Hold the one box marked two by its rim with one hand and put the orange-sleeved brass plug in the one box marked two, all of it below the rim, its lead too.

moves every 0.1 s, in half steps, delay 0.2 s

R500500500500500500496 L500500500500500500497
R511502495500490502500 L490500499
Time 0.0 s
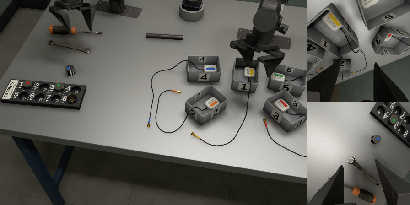C551 R437690476498591459426471439075 L580691428484590460557475422075

R528504488499474506490 L476500497504502503490
R546506476496456512500 L463502493507496505500
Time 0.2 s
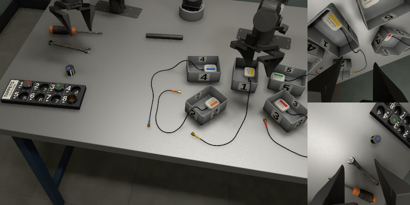C551 R437690476498591459427470438071 L580691428484590460557475421072

R561508468494438515488 L455500488511488508490
R570506461492428517500 L457500488517478510500
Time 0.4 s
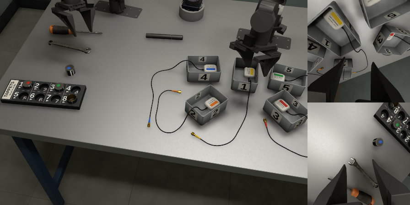C551 R443691474502591458441467426051 L576692428483591463559479422053

R572504460491422519489 L467500491520468513490
R573504458489420521500 L477502495522462513500
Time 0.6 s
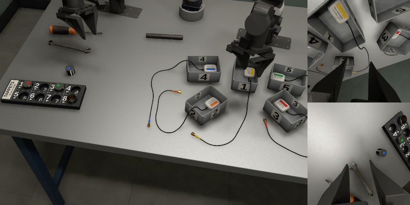C551 R448692471506590458457464417050 L573692427482592465563484424053

R573506458487418520493 L482502498523458511493
R570510459485418520500 L486502496523456509500
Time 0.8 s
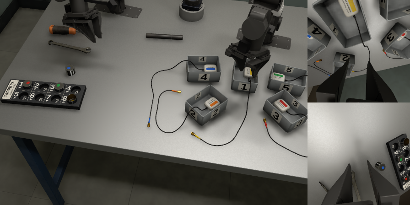C551 R455693468511590457483459410039 L570692426482594469573492432043

R570512461483418520500 L490502497523454509500
R566512461483420520500 L492502497523454509500
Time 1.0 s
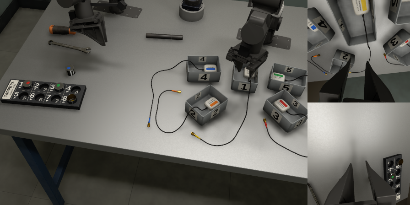C551 R462694464517589457511455411032 L569692426483595474582499443036

R564510460481422520500 L492502497523454509500
R562510460479422519500 L490504497523454509500
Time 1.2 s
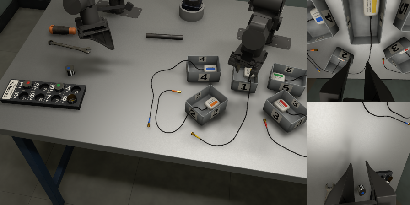C551 R469696461522588458537452420032 L568692426484596478590505457036

R564512462479420519497 L490504497523454507500
R564514462477420519500 L490504497523454507500
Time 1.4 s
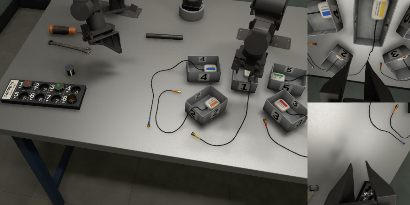C551 R474697457527587458559451436032 L568693425484597483595510471036

R566514461475420519500 L489502494521454507500
R564512460473422518500 L489502494522454505500
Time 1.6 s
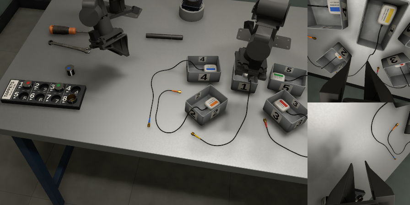C551 R480698454532586460577452457029 L567693425484598488598514487036

R562512458473422518500 L487504494524452503500
R563512456471422518500 L483504494524454503500
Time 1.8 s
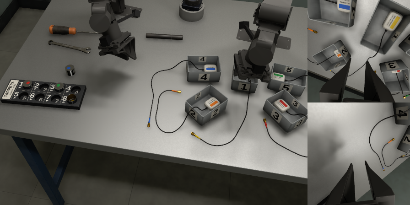C551 R486700450537585462587455483029 L566693425484598492599516503036

R563514456471424516500 L481506491522456503500
R566516459470424516500 L478506487522460503500
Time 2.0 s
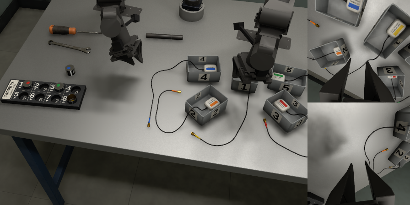C551 R492701446541584463591460511029 L564694424484599497597516520036

R568518459470426516500 L474506484522462501500
R570516459470428514500 L470504484520466499500
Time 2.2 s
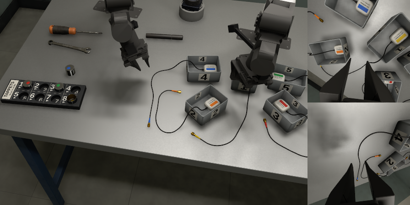C551 R498702442545582465587468538029 L562694423484599501593515534036

R569514457470432512500 L470504482518470499500
R564512462472440510500 L468504481516474500500
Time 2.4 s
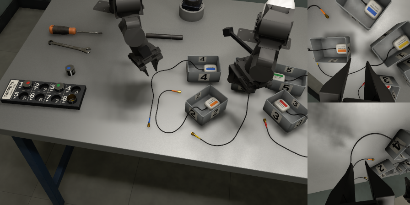C551 R505703438549581468576478561029 L559694422484598506588512546036

R557510468477448509500 L466506483514478500500
R546508474481458507500 L468506485512484498500
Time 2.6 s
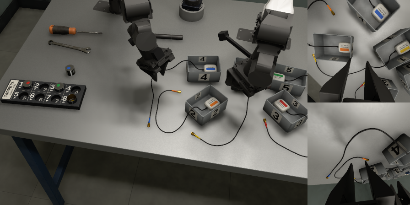C551 R512704433553579470560490580029 L556695419483598510583509556036

R537508481485468506500 L476506487510488497500
R525508491492478503500 L483504492
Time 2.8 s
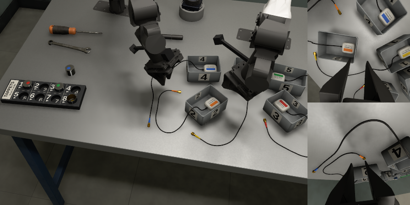C551 R515704431554579471551496586029 L554695418483598512580507559036

R514508498 L490504497504496501500
hold
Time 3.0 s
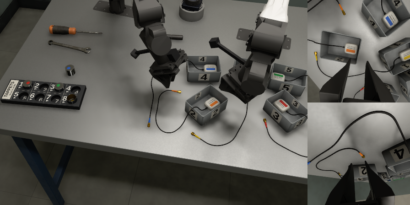C551 R517705429555578472545501589029 L553695417484598513579505562036

hold
R506508503 L496506501504500501500
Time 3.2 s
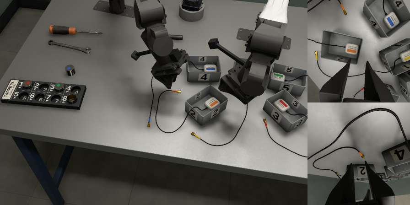C551 R518705429556578472544501590029 L553695417483598513578505562036

R514518502495496495500 L495522505508500499500
R524530503489496490500 L495542507510498497500
R519542509491496493500 L497558508510498497500
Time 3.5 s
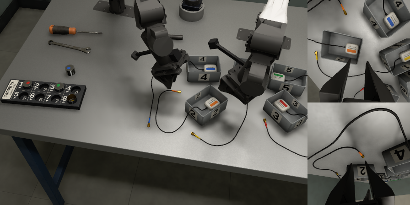C551 R518705429556578472544501590029 L553696417483598513578505562036

R511536508495496495500 L497566508
R508524501 L495562505
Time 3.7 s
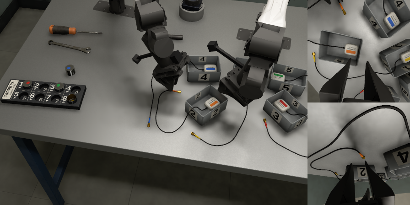C551 R520710429558575470543503590029 L552700417484598516578502563036

R508524499496498497491 L497550506504500501484
L497532506
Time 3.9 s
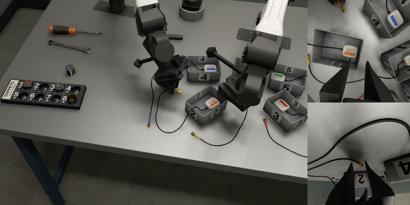C551 R520712430559575470542503591029 L552706417485597517578501563036

R505524497 L501526508505500497500
hold
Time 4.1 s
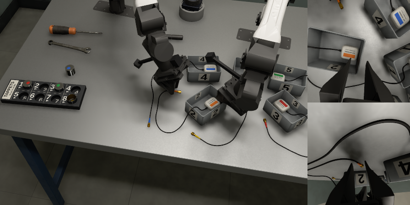C551 R520712430560574470542503591020 L551707417482597516578504563020

R506524497496498499480 L505526511507500495480
hold
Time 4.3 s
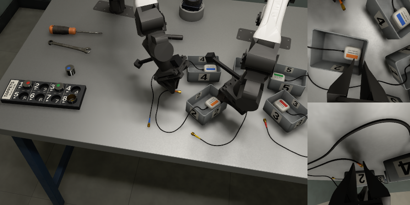C551 R520712430560574469542503591020 L551707417483597516578503563020

hold
hold
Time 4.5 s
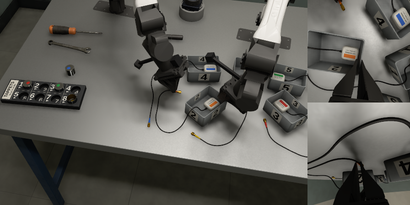C551 R521712429561573468542505591003 L551708417482597517578503563002

hold
hold
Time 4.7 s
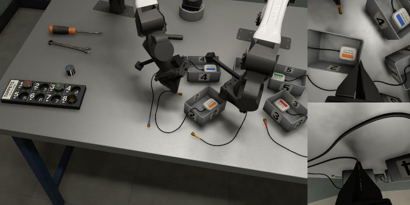C551 R521712429561572467542506591003 L551708417482597517578503563002

R497488510512510504500 L503524506505502495500
R497454510520524503500 L503520508505504495500
R501434508528544500500 L503518508505506495500
R504430503531558496500 L503516508505510495500
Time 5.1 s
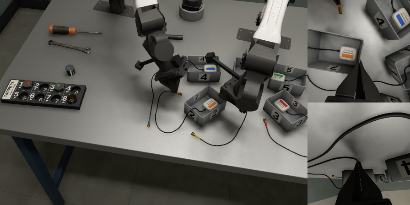C551 R521711430559575468546501589003 L551707417482597517578503563002

R506438501531568492500 L501516510503514494500
R504452501530572490500 L500516514503516494500
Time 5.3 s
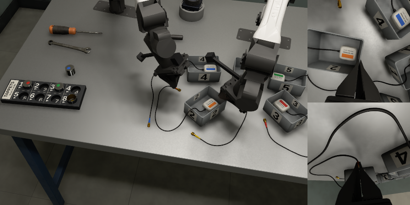C551 R521706431553578468560492580003 L551707417483597517579503562002

R503468505530574488500 L500516514505518495500
R501476508528576488500 L500516512503518494500
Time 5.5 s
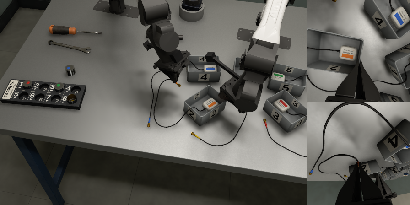C551 R521700431546581464580480557003 L551707418484597518582503558002

R501478506526576487500 L501514510503518496500
R501474506522578487500 L500516512503520496500
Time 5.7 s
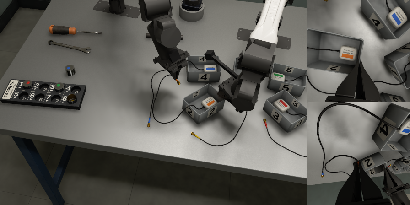C551 R521699432542583463588473539003 L551707419485597519584502554002

R501470506518578484500 L499516510503520494500
R501468506514576484500 L496516512503518494500
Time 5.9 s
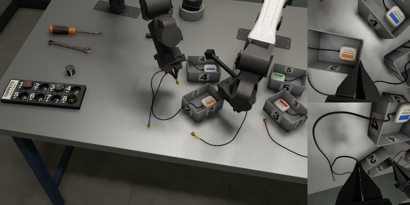C551 R521699433534586461594468512003 L550707420486597520587503550002

R499474510513578482500 L496516512503518496500
R501478508513574482500 L499516510503518496500
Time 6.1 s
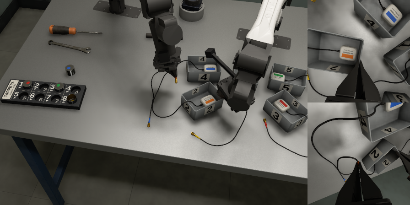C551 R521697433528586458592463485003 L550708420487597520589502545002

R511480495506558485500 L499518508503516496500
R526480471498532488500 L499520508503514496500
